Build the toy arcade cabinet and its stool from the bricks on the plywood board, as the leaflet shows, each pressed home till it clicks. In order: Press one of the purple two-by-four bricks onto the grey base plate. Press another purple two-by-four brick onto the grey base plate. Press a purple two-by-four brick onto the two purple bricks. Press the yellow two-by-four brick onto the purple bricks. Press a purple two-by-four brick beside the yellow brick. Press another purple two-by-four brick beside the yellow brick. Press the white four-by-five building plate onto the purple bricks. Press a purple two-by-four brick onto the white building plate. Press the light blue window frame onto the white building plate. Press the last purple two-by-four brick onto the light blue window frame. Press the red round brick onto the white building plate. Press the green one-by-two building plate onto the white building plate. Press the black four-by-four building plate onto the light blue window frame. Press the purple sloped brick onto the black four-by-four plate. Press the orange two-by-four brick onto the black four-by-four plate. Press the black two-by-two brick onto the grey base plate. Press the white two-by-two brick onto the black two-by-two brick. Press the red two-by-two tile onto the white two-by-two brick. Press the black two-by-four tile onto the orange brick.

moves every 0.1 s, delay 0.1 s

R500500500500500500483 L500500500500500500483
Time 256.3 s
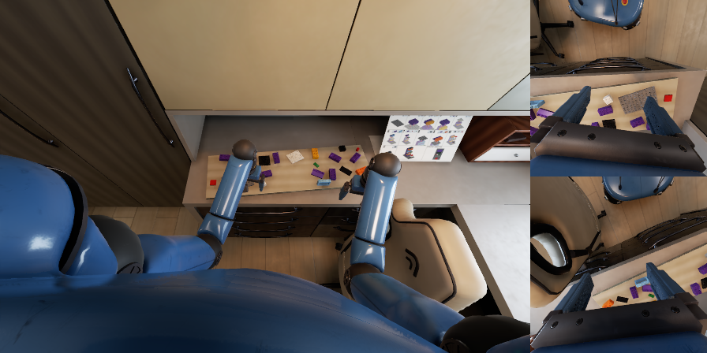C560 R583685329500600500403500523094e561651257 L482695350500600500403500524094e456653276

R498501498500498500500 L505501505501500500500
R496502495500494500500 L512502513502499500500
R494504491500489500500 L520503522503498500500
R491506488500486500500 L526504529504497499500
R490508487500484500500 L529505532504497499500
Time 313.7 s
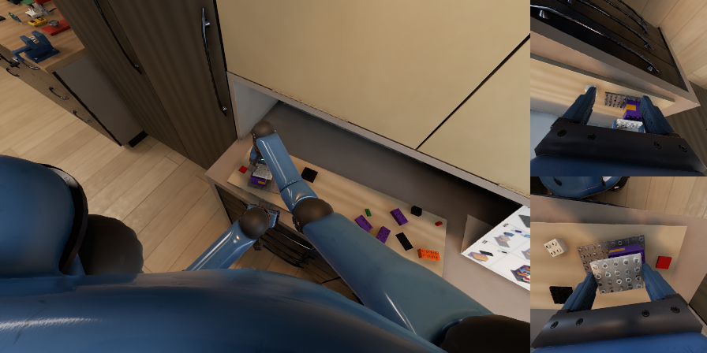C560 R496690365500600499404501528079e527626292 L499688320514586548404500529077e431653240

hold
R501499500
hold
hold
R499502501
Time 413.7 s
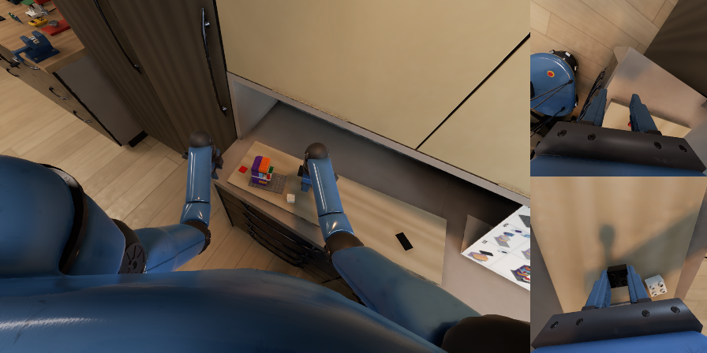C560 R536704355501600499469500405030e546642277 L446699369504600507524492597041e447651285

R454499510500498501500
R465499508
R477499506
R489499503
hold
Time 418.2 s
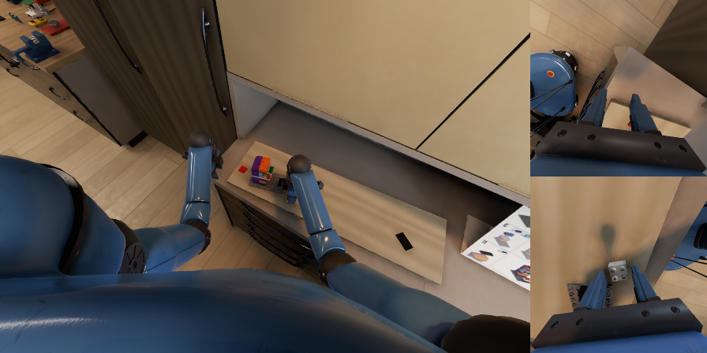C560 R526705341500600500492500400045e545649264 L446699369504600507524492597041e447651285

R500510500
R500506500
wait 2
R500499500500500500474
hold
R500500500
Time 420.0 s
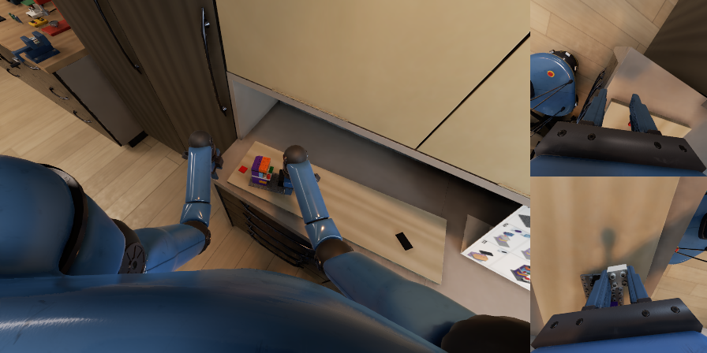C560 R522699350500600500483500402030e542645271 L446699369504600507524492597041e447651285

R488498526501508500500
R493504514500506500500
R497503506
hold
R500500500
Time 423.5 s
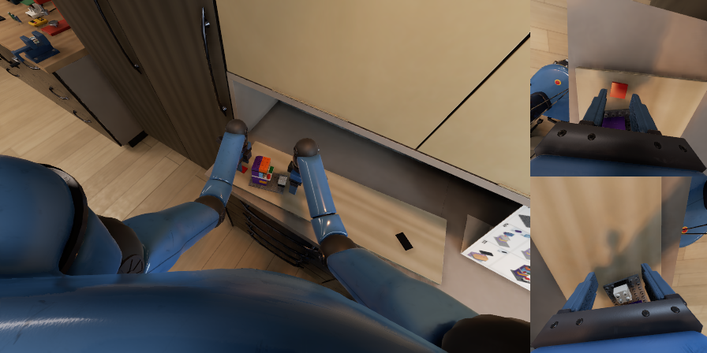C560 R536695349500600500447500415077e547646270 L473701379500600500554500584041e457643301

R542501475500515500500 L500500500
R531502481499513500500
R520502488499511500500
R510501495500506499500
R503501499500502499500
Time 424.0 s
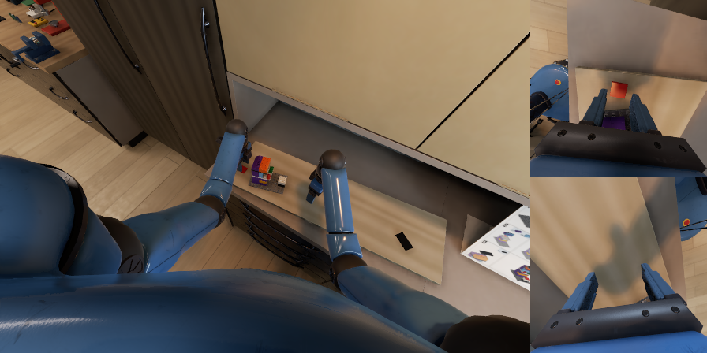C560 R551696340500600500429500429077e552650261 L473702380500600500554500584041e457643301

hold
hold
L499506500
L499513500
L499515500
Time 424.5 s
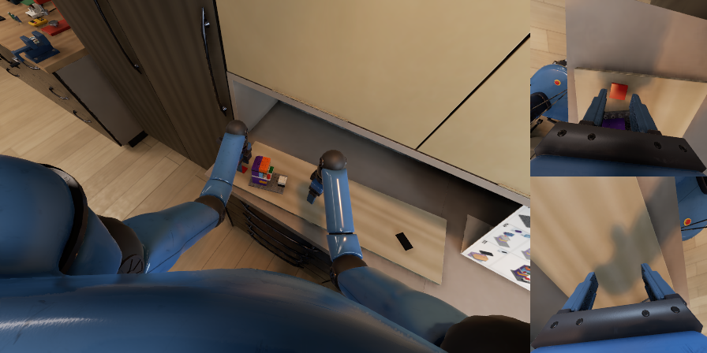C560 R551696340500600500429500430077e552650262 L472704380500600500554500584041e457643301

L499514500
L499511500
L500507500
L500503500
hold
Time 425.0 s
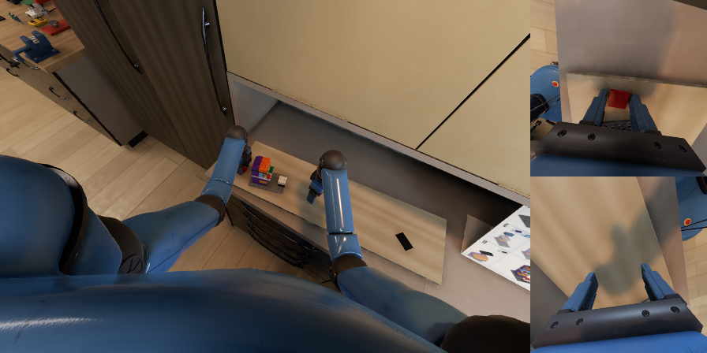C560 R551696340500600500429500429077e552650261 L472710380500600500554500584041e457642302

hold
L500500499500500500478
hold
hold
L500499500
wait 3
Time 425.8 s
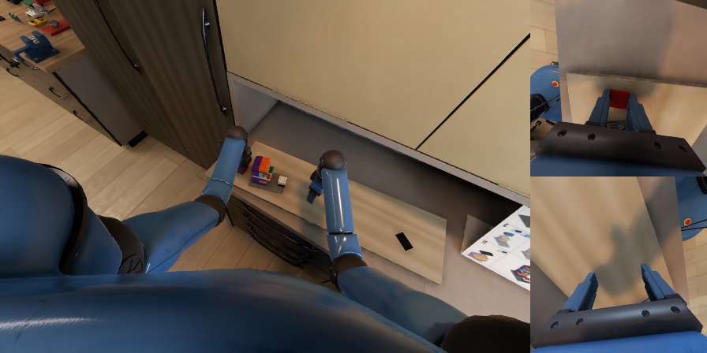C560 R551696340500600500429500429077e552650261 L472710379500600500554500584031e457643301

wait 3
R505500496500504500500 L501487501501500498500
R512501493500509500500 L503472503502499496500
R518501490500513500500 L511463507503498493500
R522501488500516500500 L522461512504498490500
R525501487500517500500 L534465516505497488500
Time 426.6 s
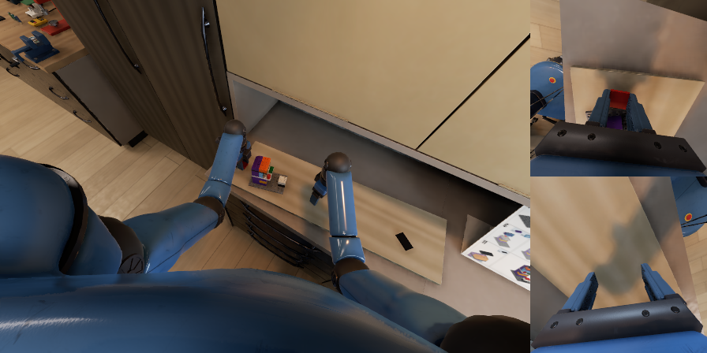C560 R557696337500600500419500441077e555651258 L476697382508600504552492585031e457643302

R526502487500517500500 L542473515504497488500
R526502487500518500500 L548482506502496493500
R525502486500518500500 L549489495499495499500
R525501486500518500500 L549495486498494503500
R525501486500518500500 L547499481497494505500
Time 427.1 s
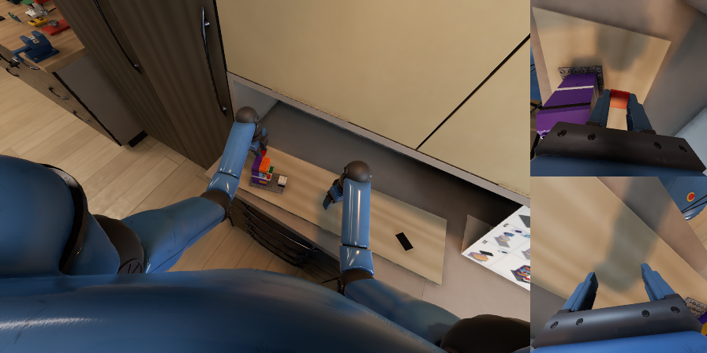C560 R571697329499600500404499471077e557653251 L500686385519598508543484589031e466639304

R526501486500518499500 L544503475496494506500
R525502486500518499500 L539506472496494506500
R525502486499518500500 L526511466496493507500
R525501487499517500500 L510516461495492508500
R525501487500517500500 L497517465496494506500
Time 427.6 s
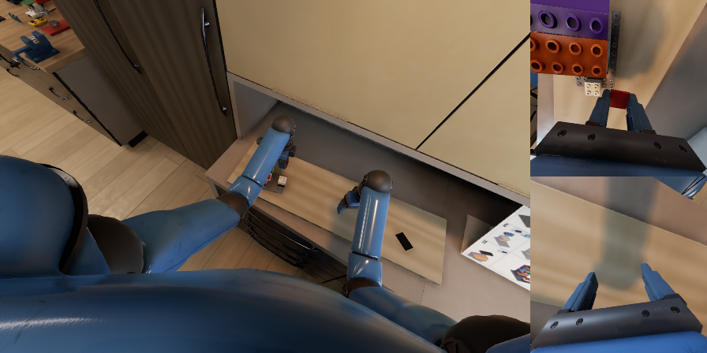C560 R584698322499600500400499506077e559654247 L519690369505600503533495594031e475641298

R524501486500518499500 L491514475498496504500
R523501487500517499500 L493508487499498502500
R522501488500516500500 L497502496
R518501491500512500500
R512501494500508500500
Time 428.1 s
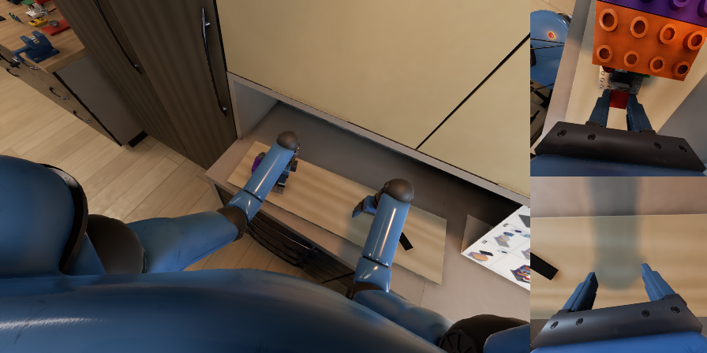C560 R598699315499600500407499537077e561654245 L517695360500600500528500596031e473644293

R506501497 L500500500
R501500499500501499500
hold
hold
L499502500
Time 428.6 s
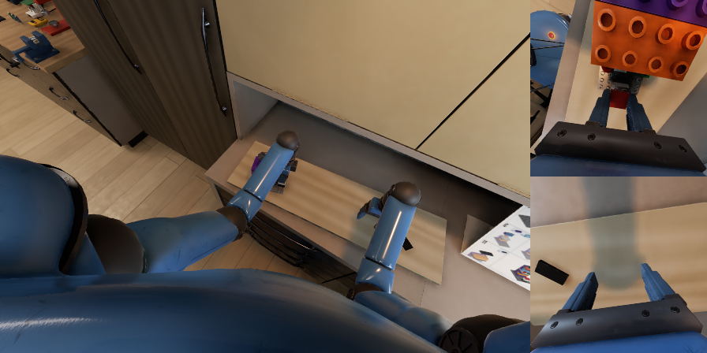C560 R600699314500600500409500542077e561654245 L517695360500600500528500596031e473644293

L499505501
L499505500
L500503500
L500504500
L500505500
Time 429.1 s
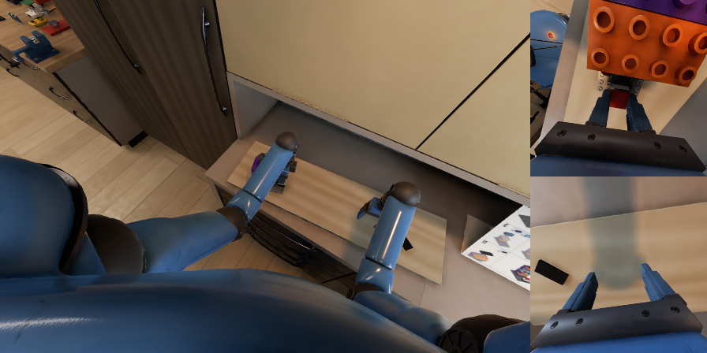C560 R600699314500600500409500542077e561654245 L517697360500600500528500596031e473644293

L500505499
L499507499499501500500
L498511498
L498513498498500501500
L498512498
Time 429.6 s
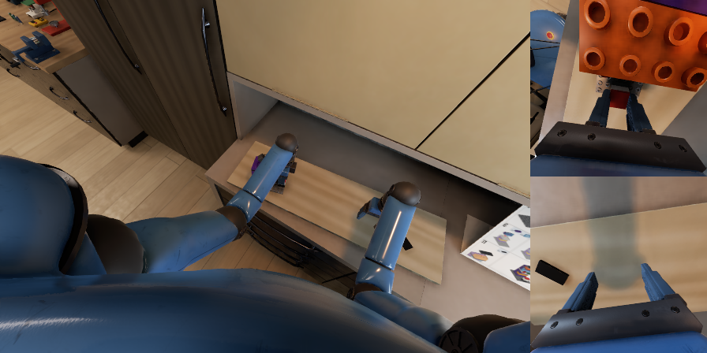C560 R600699314500600500409500542077e561654245 L517699361500600500529500596031e473644294

hold
hold
R506501498499505500500 L499506499499500500500
R513501495499509500500 L500501499500500500510
R519501492500513500500 L500499500
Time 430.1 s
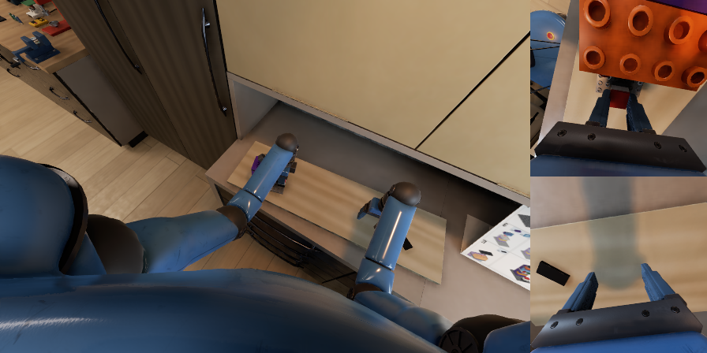C560 R601699314500600500410500544077e562654245 L517699361500600500529500596031e473643294

R523501488500516500500
R525501486500517500500
R525501486500518500500
R524502486500518500500
R525502487500518500500 L500498499
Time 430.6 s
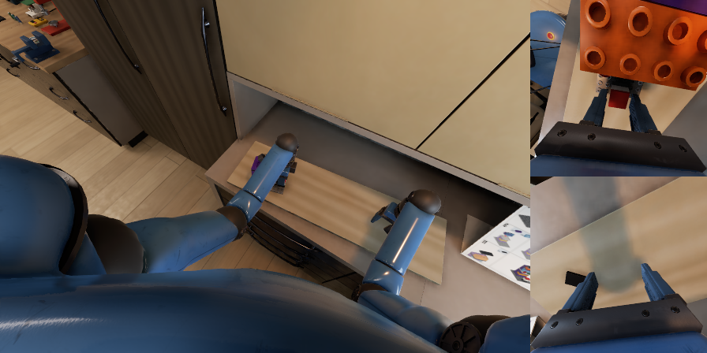C560 R613700307500600500427500569077e565654245 L517698360500600500529500596041e473644293

R525501487500518500500 L498486497
R525501487500517499500 L494474492
R524501487500517499500 L484476479500498500500
R522501487500516500500 L473485465500497500500
R517501490500513500500 L467494459500496500500
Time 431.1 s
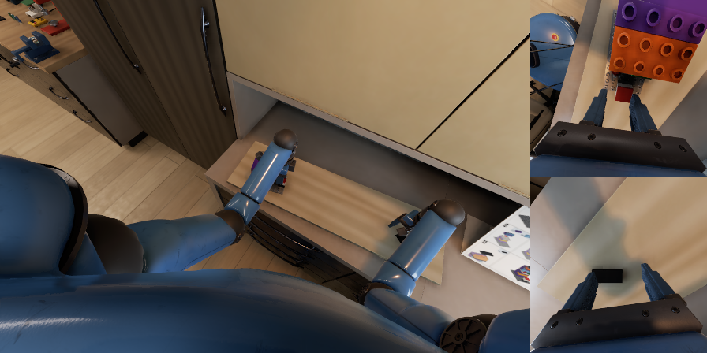C560 R626701299500600500454500589077e569653245 L513690355500600500528500596041e470646289

R512500493500509499500 L463500459499495500500
R506500496 L455503469499495500500
R502500499500501500500 L449504482499495500500
L447504497500495501500
L446504509500496501500
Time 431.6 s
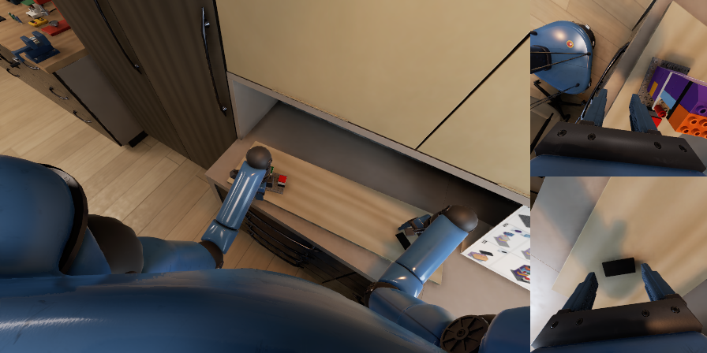C560 R632702296500600500468500595077e572652246 L488689338501600500518500598041e454655269

L448503517500496500500
L452502522500496500500
L461502521500497501500
L471502516500498501500
L484501509
